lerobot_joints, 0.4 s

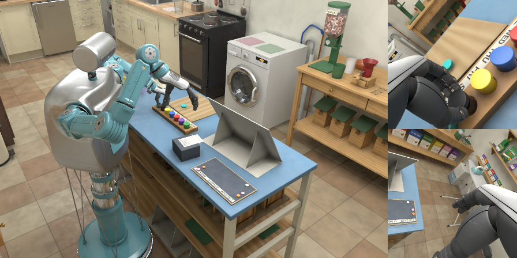R joints 114 38 -55 89 75 -113 44, 489 -231 487, 0 0 -100, 100 0 0, 96, tips 15 -12 123, 21 106 124, 4 106 125. L joints 88 127 -116 137 30 -47 71, 233 509 66, 0 0 -100, -82 -57 0, 28, tips 15 -26 124, 25 -69 125, 5 -69 125. Torso joints 368. Base. Camera 703 -1304 1090, -12 83 -55, 99 15 0
{"right_j1.pos": 114.2, "right_j2.pos": 37.9, "right_j3.pos": -55.1, "right_j4.pos": 89.4, "right_j5.pos": 74.9, "right_j6.pos": -113.0, "right_j7.pos": 44.3, "right_grip.pos": 100, "right_thumb_x.pos": 15.0, "right_thumb_y.pos": -12.0, "right_thumb_z.pos": 123.1, "right_index_x.pos": 21.2, "right_index_y.pos": 105.6, "right_index_z.pos": 124.3, "right_middle_x.pos": 4.0, "right_middle_y.pos": 106.3, "right_middle_z.pos": 125.3, "left_j1.pos": 88.3, "left_j2.pos": 126.5, "left_j3.pos": -116.3, "left_j4.pos": 137.3, "left_j5.pos": 29.9, "left_j6.pos": -47.3, "left_j7.pos": 71.4, "left_grip.pos": 29, "left_thumb_x.pos": 15.2, "left_thumb_y.pos": -25.6, "left_thumb_z.pos": 124.0, "left_index_x.pos": 24.7, "left_index_y.pos": -68.5, "left_index_z.pos": 125.1, "left_middle_x.pos": 5.5, "left_middle_y.pos": -68.7, "left_middle_z.pos": 124.8, "t1.pos": 368.2, "forward.pos": 0.0, "left.pos": 0.0, "turn_left.pos": 0.0}

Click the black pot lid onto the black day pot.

{"right_j1.pos": 114.3, "right_j2.pos": 37.6, "right_j3.pos": -55.2, "right_j4.pos": 89.2, "right_j5.pos": 74.8, "right_j6.pos": -113.0, "right_j7.pos": 44.3, "right_grip.pos": 100, "right_thumb_x.pos": 15.0, "right_thumb_y.pos": -12.0, "right_thumb_z.pos": 123.1, "right_index_x.pos": 21.2, "right_index_y.pos": 105.6, "right_index_z.pos": 124.3, "right_middle_x.pos": 4.0, "right_middle_y.pos": 106.3, "right_middle_z.pos": 125.3, "left_j1.pos": 89.8, "left_j2.pos": 125.2, "left_j3.pos": -120.5, "left_j4.pos": 135.6, "left_j5.pos": 26.2, "left_j6.pos": -46.2, "left_j7.pos": 73.6, "left_grip.pos": 14, "left_thumb_x.pos": 19.0, "left_thumb_y.pos": -56.9, "left_thumb_z.pos": 112.9, "left_index_x.pos": 22.0, "left_index_y.pos": -51.7, "left_index_z.pos": 120.1, "left_middle_x.pos": 5.7, "left_middle_y.pos": -52.5, "left_middle_z.pos": 118.6, "t1.pos": 368.1, "forward.pos": 0.1, "left.pos": -0.1, "turn_left.pos": 0.0}
